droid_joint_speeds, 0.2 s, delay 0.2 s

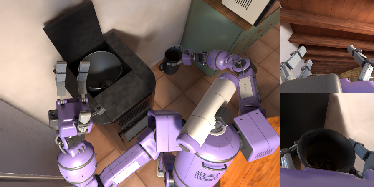R joints 101 31 -119 58 -131 -36 46, 703 140 921, 22 91 -36, 97 -23 0, 120. L joints -46 50 127 120 71 26 116, 17 413 1765, 27 -33 90, -90 -42 11, 128. Torso joints 485. Camera -160 255 2143, 41 6 -91, 9 -100 -2

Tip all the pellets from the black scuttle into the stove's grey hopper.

[0.02, 0.34, 0.69, 0.90, 0.44, 1.00, -0.65, 0.23, 0.00, 0.00, 0.00, 0.00, 0.00, 0.00, 0.00, 0.00, 0.000]
